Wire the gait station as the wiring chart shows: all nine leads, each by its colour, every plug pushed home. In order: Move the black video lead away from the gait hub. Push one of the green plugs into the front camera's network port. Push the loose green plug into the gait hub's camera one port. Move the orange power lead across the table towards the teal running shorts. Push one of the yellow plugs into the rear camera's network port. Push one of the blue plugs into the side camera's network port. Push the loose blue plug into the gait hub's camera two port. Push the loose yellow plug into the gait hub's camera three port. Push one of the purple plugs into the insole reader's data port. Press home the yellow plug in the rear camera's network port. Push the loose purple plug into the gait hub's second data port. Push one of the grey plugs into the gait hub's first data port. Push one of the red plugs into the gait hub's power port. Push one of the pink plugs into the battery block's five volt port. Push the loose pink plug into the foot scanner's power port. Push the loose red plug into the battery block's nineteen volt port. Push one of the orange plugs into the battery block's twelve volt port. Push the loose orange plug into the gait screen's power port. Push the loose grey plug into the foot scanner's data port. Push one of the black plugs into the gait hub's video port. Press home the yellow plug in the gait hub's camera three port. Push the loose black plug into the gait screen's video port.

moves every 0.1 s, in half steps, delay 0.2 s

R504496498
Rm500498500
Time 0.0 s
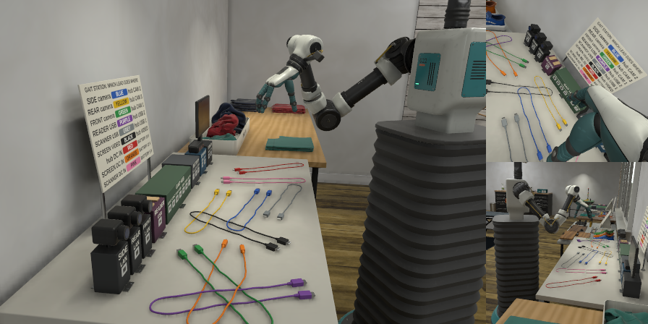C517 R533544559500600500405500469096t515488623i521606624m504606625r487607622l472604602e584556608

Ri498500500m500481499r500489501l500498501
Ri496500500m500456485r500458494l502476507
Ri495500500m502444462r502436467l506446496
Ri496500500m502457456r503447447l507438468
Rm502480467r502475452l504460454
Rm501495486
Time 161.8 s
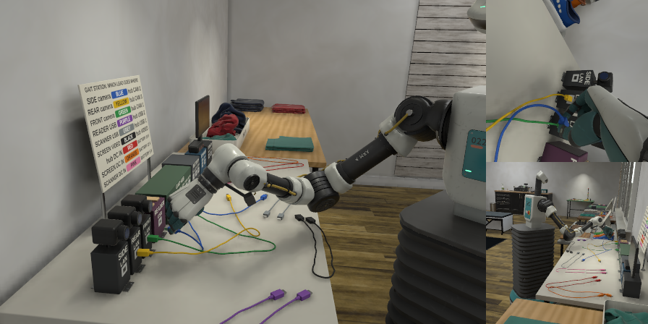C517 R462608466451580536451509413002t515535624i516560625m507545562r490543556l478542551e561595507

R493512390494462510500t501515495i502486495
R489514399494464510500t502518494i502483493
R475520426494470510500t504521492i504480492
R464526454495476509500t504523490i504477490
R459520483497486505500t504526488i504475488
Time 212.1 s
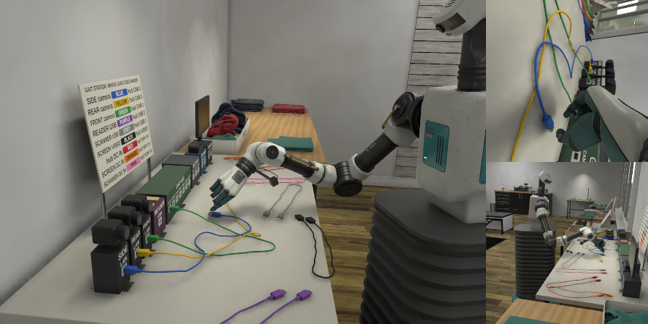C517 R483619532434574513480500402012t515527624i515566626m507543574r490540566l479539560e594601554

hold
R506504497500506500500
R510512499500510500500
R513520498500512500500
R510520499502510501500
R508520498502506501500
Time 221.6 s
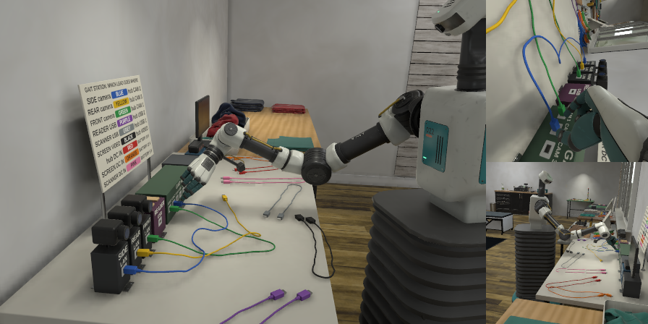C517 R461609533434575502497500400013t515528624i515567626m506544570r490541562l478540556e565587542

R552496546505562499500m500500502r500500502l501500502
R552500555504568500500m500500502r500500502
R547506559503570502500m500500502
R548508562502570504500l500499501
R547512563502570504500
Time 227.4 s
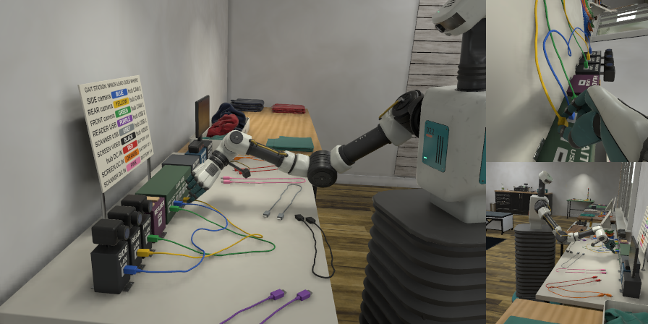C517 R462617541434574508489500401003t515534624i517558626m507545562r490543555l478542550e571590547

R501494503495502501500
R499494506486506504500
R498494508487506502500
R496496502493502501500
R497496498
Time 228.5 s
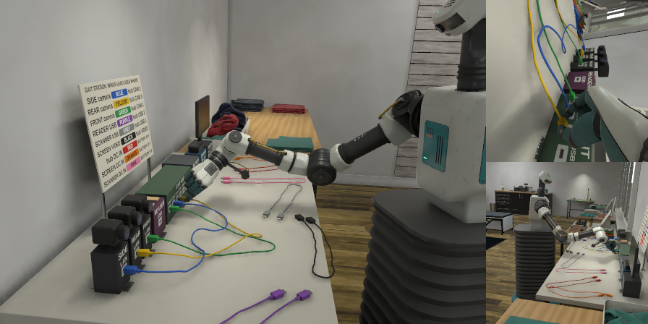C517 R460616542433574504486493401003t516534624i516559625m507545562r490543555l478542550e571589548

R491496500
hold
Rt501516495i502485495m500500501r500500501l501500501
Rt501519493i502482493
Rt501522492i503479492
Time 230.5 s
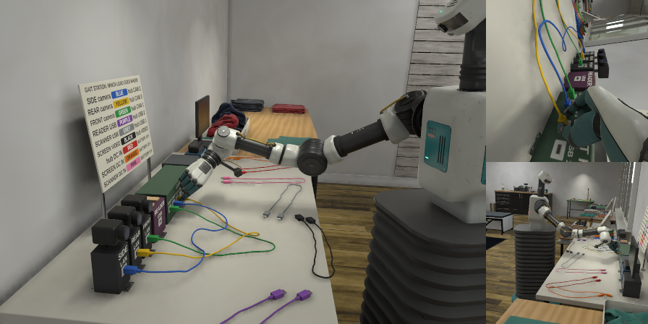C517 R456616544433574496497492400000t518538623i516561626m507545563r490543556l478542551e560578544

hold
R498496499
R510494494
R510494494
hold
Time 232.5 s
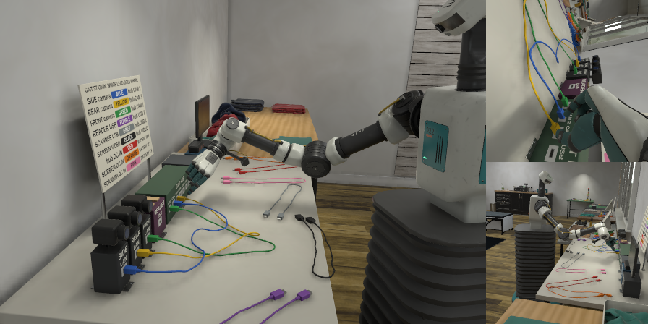C517 R465608543442581494495490401014t515527624i515567626m506543572r490540564l478540556e567583550

R601498532486508453500m500500501r500500501l500500502
R599502533487508454500
R589502530490506462500l501500501
R576502525493504473500l501500501
R548500513
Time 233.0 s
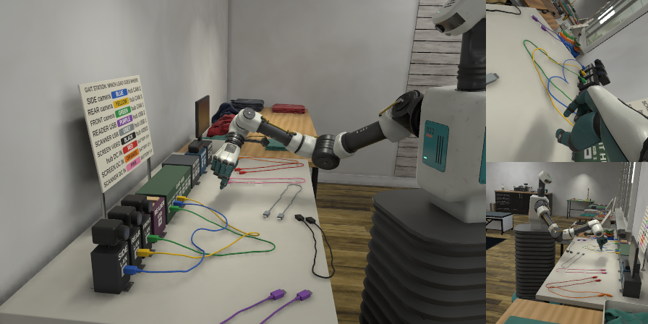C517 R491607551477596487483483403013t515527624i515567626m506543574r490540566l478540559e578581565

R519498504499500495500
hold
hold
hold
B500500505
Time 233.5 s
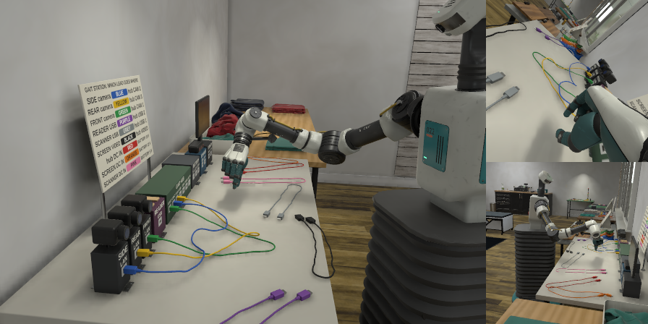C517 R499608553486598484480482404013t515527624i515567626m506543574r490540566l479540559e585578572

B499501513
B498501523
B498502532
B498502541
B497503549
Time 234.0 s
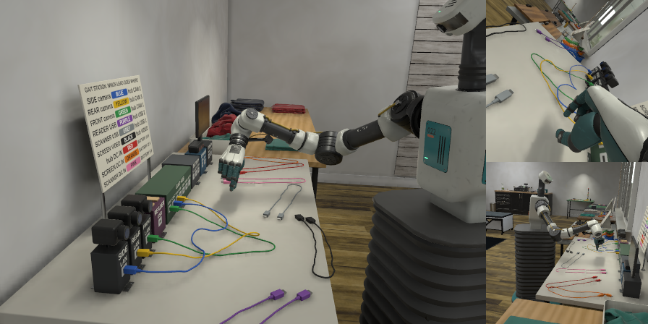C517 R496608546487598484485482403013t515527624i515567626m506543574r490540566l479540559e582578570

B496503557
B496503563
B496503570
R503496499 B495504574
B495504579
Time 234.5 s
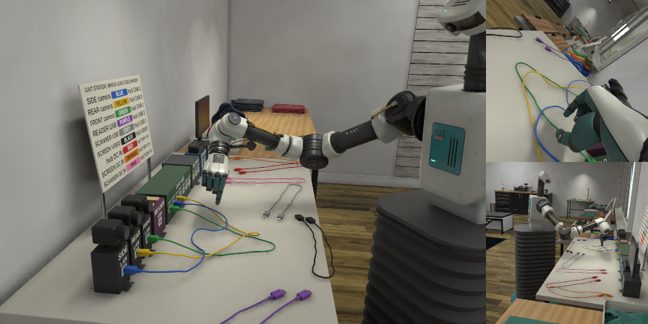C517 R485608515490598481505482402013t515527624i515567626m506543574r490540566l479540559e565578556

B495504583
B495504583
B494505584
B494505584
B495504581
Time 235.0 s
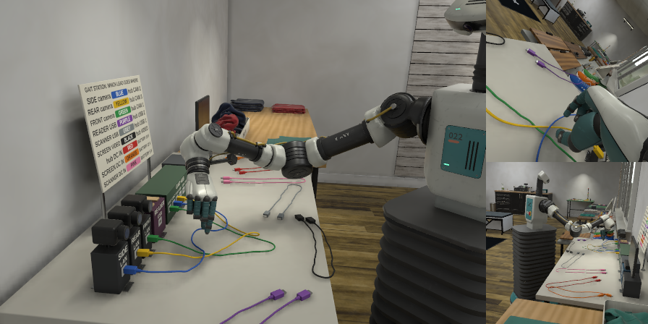C517 R481608466496598479533482407013t515527624i515567626m506543574r490540566l479540559e546578530

B495503578
B495504575
B495504570
B496503563
B497503557
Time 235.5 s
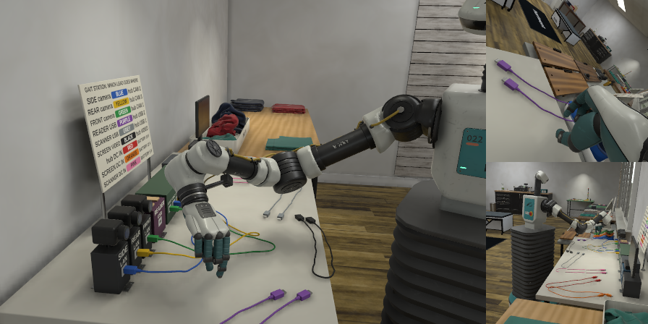C517 R493608416503598479560482422013t515527624i515567626m506543574r490540566l479540559e535578493

B497502549
B497502542
B498502532
B499501523
B499501513
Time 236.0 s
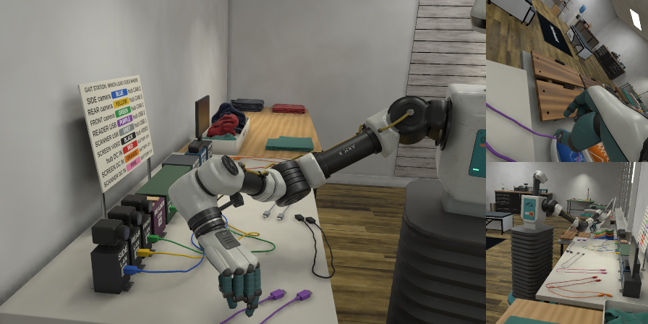C517 R506608391506598480573482434013t515527624i515567626m506543574r490540566l479540559e534578473

hold
hold
hold
hold
hold
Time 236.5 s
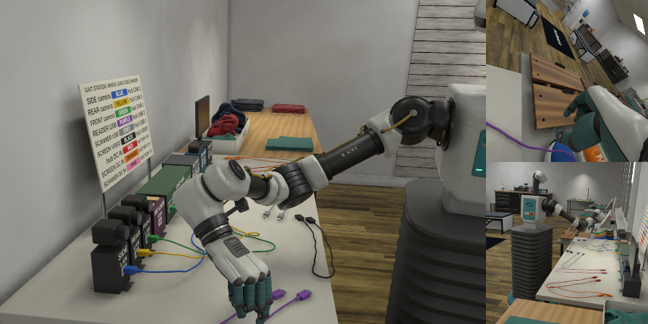C517 R508608388507598480574482435013t515527624i515567626m506543574r490540566l479540559e534578471

hold
R509498533510502494500
R512502567523506488500
R515502591534512480500
R517506599543518474500
R519510600547520469500
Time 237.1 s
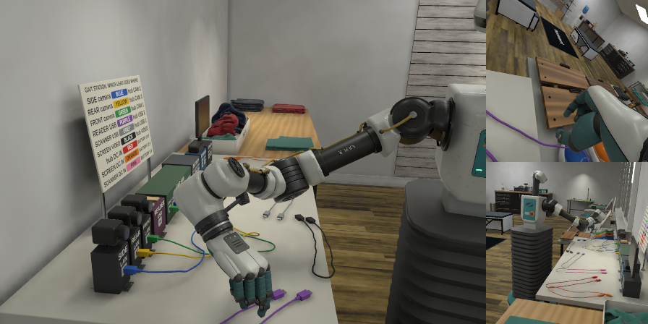C517 R510609397512599491571485431013t515527624i515567626m506543574r490540566l479540559e533576476

R520516594547520467500
R522526579540516470500
R524532560531512474500
R525534537521508484500
R522530522511504493500
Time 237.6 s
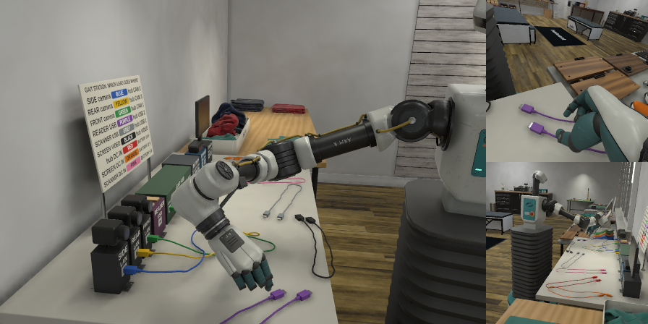C517 R515614421539589524556497417013t515527624i515567626m506543574r490540566l479540559e530568490

R515516511
hold
R504496500
hold
R503498502
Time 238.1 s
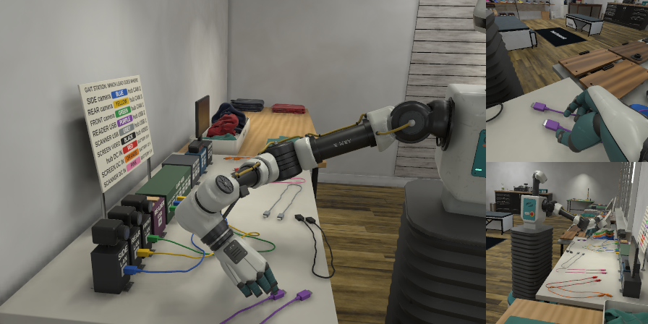C517 R519619426544585529554500416013t515527624i515567626m506543574r490540566l479540559e531569493

R512504507
R522512510500496500500
R524518511
R520522509498496499500
R512520507
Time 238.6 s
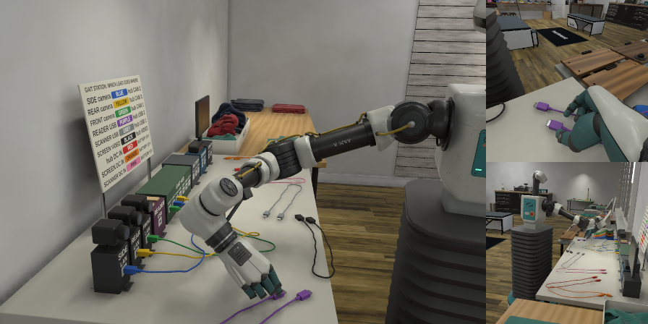C517 R522622427544585530555500417013t515527624i515567626m506543574r490540566l479540559e531568495

R505516503
R502508501
hold
hold
Rt499504500i500494499
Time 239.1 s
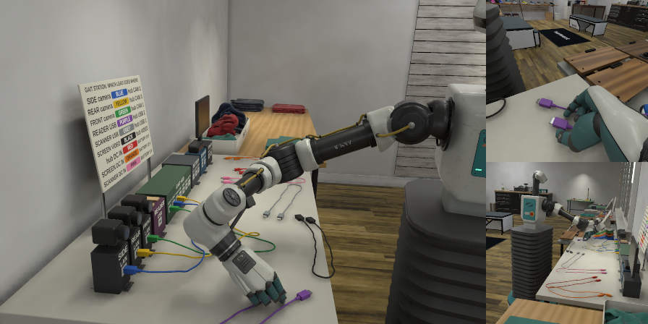C517 R523626428544585529556499417013t516527624i515567626m506543574r490540566l479540559e532571495

hold
Rt499504500i500494500
Rt499504500i500496500
Rt499504500i500496500
Rt500505500i501494500
R504498500t500510497i502489497m500500499r500500499l500500499
Rt502522492i504479491m500500497r500500497l500500497
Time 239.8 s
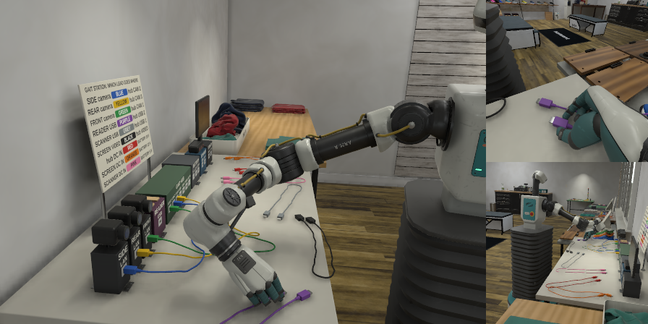C517 R523626428544585530556500417006t516531625i515561626m506543574r490540566l479540559e532571495

R503494502502502501500t503531486i506471484
R502478501501508505500t502527489i504475488m500500497r500500497
R502458501504514509500t501518494i502483493m500500497r500500497l501501498
R498452499517520510500t501514495i502486495m500500497l501501498
R494456494533526512500t501513496i501488496m500500497r500500497l501501498
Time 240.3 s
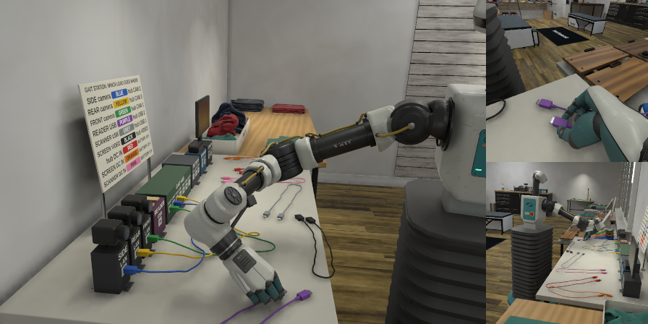C517 R523625428544585529554501416003t516533624i516558625m506544571r490540563l479540557e531567496

R485460489541536517500m500500497r500500497l500500498
R477464487543544525500m500500497l500500498
R473468487541548533500i502487495m500500497r500501497l500500498
R470474488536550534500t502514495i503486494m500500497l500501498
R467480488530554536500m500500497
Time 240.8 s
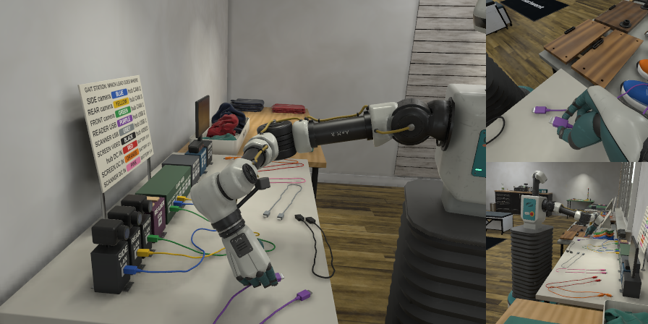C517 R519614427541581541527532409004t515532624i516559626m506544567r491540559l479541553e528555498

R466484487529556535500t502518494i503483493m500501498r499501499
R464486486525560533500t503521493i503480492
R464490486518562529500t503523491i503477490m500501499r499501499
R462490490511564525500t504526489i504475488r500501499
R461490492504562521500t504528488i503472486
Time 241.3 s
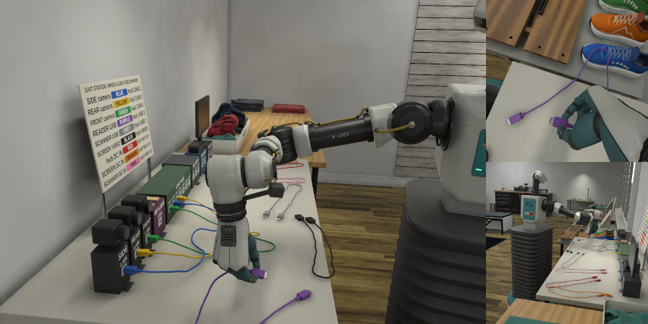C517 R510609423538581544469556423004t515532624i517559625m506545563r490542557l479542551e529560496

R456490489504550514500t505525490i502474488r500501499l500500499
R455492486507534504500t505522492i503477490
R473496487507518499500t504518494i503482493
Rt504521492i504479491
Rt503520493i504480492
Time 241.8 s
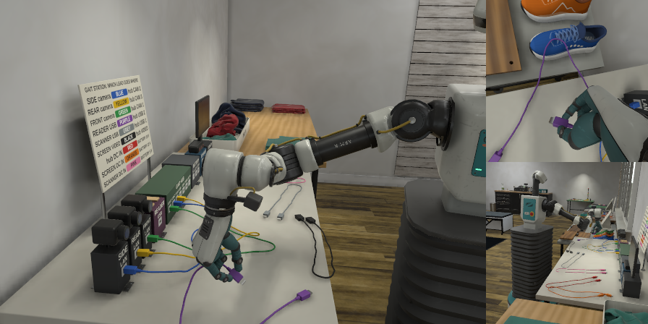C517 R497608419545584529429554454004t516533624i516559625m506545562r490543556l478542551e532575483

Rt501512496i501487495
Ri500487495
hold
R503498499t502512496
hold
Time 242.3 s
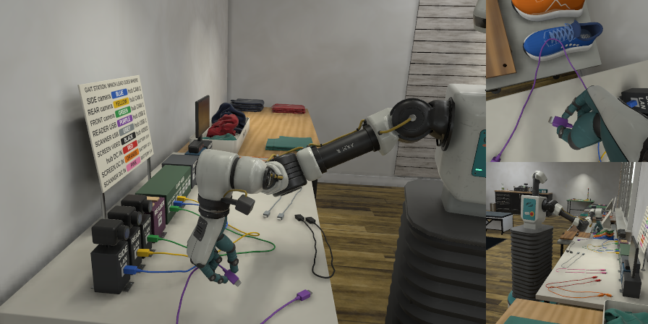C517 R497608419545584530429554455005t516532624i516559625m506545562r490543556l478542550e532575483

hold
hold
B500500497
B502501487
B504502473
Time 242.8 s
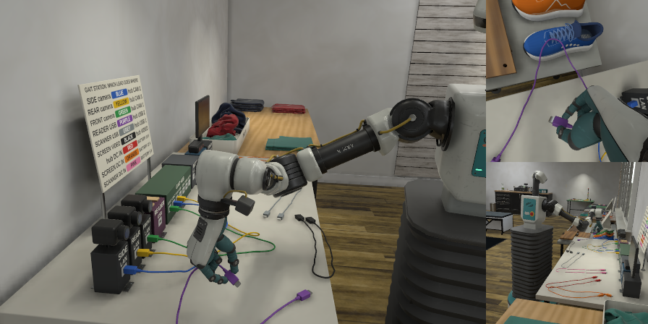C517 R497608418545584530429554455005t517532624i516559625m506545562r490543556l478542550e533575483

B507503458
B509504446
B510505436
B511505430
B512506425
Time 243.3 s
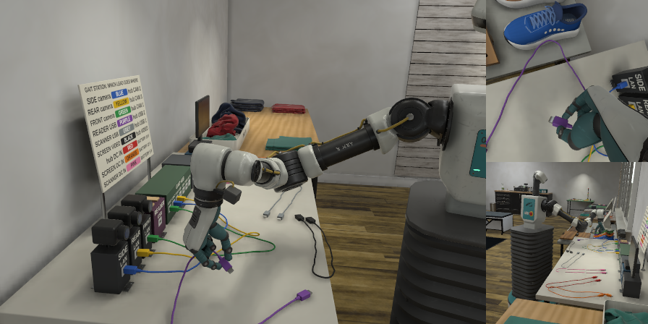C517 R493608434548584525425554463005t517532624i516559625m506545562r490543556l478542550e535576493

B512506424
B511505427
B510504433
B509504440
B508504452
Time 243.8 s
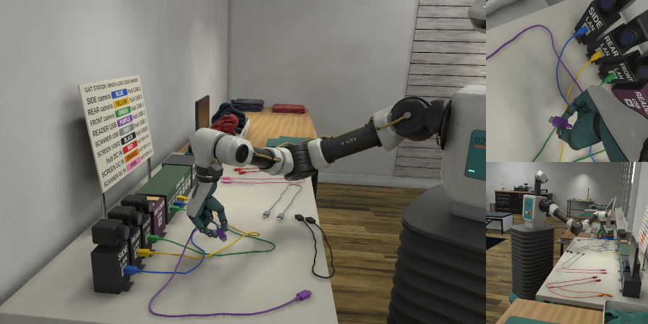C517 R490608473553584510417554486005t517532624i516559625m506545562r490543556l478542550e549575520

B506503464
R504496498 B503502479
hold
hold
hold
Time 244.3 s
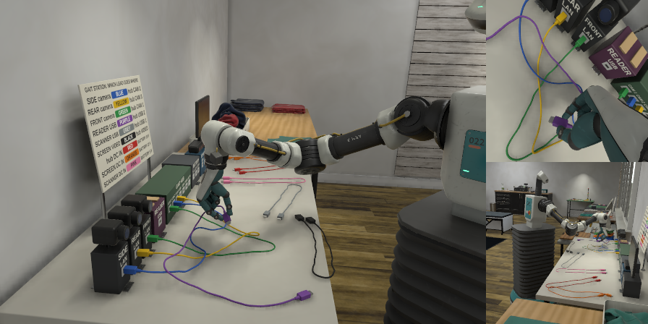C517 R492608492554584502416554498005t517532624i516559625m506545562r490543556l478542550e556575529

R479500504497518505500
R457502510493536512500
R454502513494552515500
R463500513500562516500t501516495i502484494
R469500510502566520500t501514496i502486495
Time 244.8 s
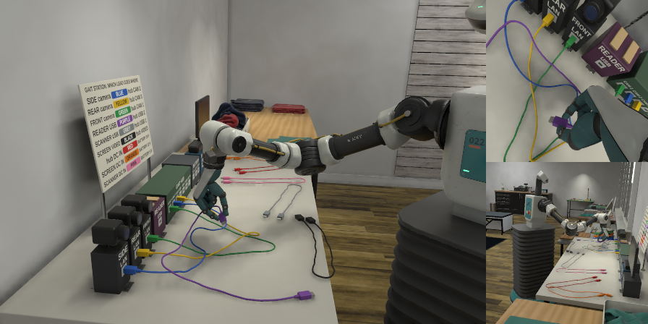C517 R488609493551586494414551507005t517532624i516559625m506545562r490543556l478542550e556576528

R473500507505566524500
R475498507506564526500t501512497i502487496
R475500507506562529500t501514496i502486495
R476502505506562533500
R476504505506560533500
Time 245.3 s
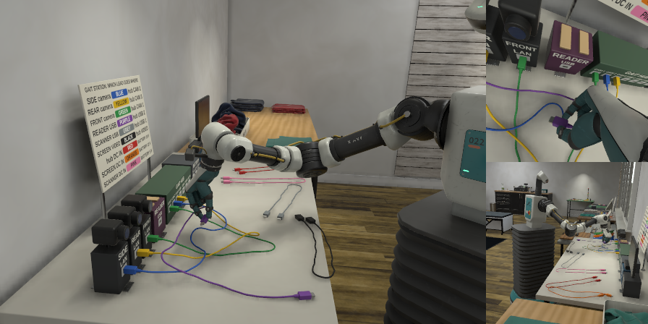C517 R476610495519594472427533560005t517532624i516559625m506545562r490543556l478542550e557580527

R477504503505560535500t502517494i503483493
R476504502505560535500t502520493i504480492
R474508501507560536500t502523491i504477490
R472510500509560533500t502526490i504475488
R473514499510560531500t504528488i503472485
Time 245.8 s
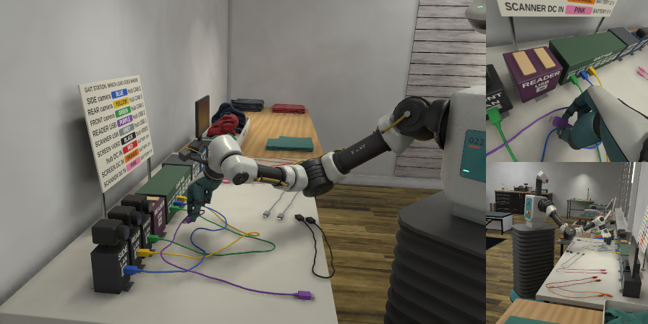C517 R469612496479595476459514590004t517532624i516559625m506545562r490543556l478542550e560590516

R471514498511556529500
R469512498510542522500t506528488i504472486
R465506501509526512500i505473487
R478500502504512505500t504526489i505476489
R495498501t504527489i505474488
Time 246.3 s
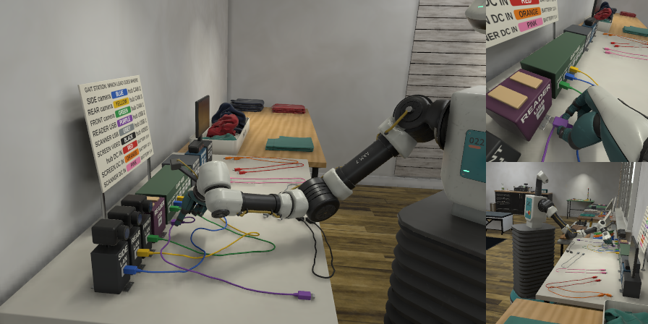C517 R459616497449586502506502600004t516532624i516558625m506545562r490543556l478542550e557596492

Rt503525490i504475489
Rt502517494i503483493
Rt501512496i502488495
hold
hold
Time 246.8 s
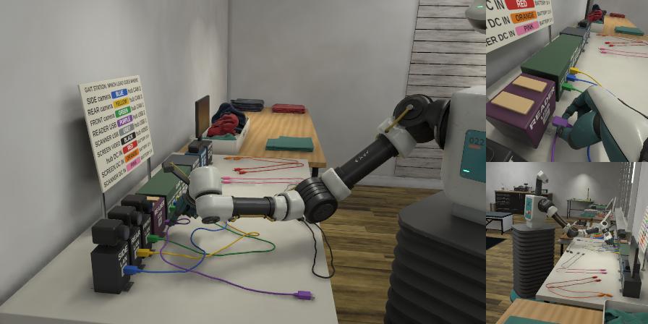C517 R456616497447585506511500599004t517533624i517559625m506545562r490543556l478542550e555594488

R502494501i502487496
hold
hold
hold
R503494502501498498500
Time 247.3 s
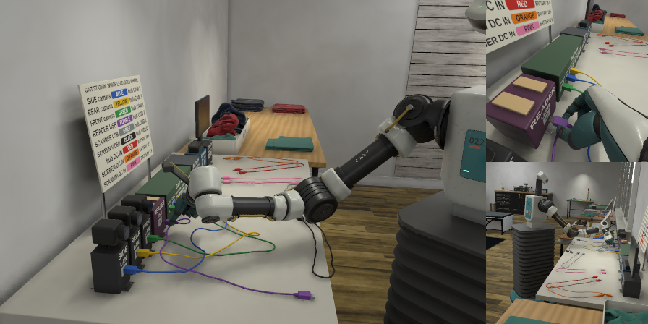C517 R456616498447585506511500599005t517533624i516559625m506545562r490543556l478542550e555594488

R500494504504496498500
R498496503t500512497
R497496501
R500496500
hold
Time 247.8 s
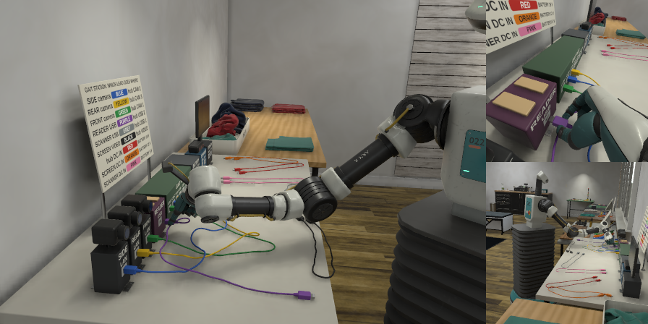C517 R455616498448585506509498600005t517533624i516559625m506545562r490543555l478542550e554594488

hold
R499496502
R496496502
R492494502
R491494500
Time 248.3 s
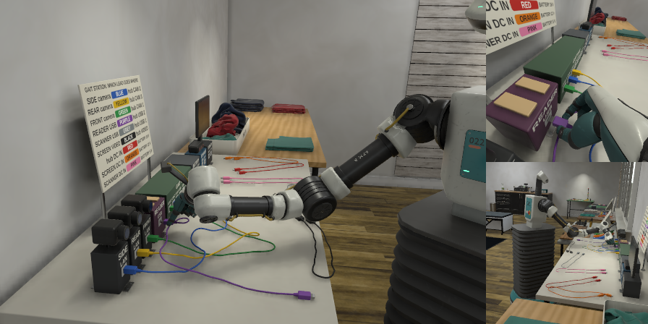C517 R454616498448585506509498600005t517532624i516559625m506545562r490543556l478542550e554593488

hold
R498496499t502515495i503483494
Rt502518494i503480492
Rt503521492i504478490
Rt504526489i506473487
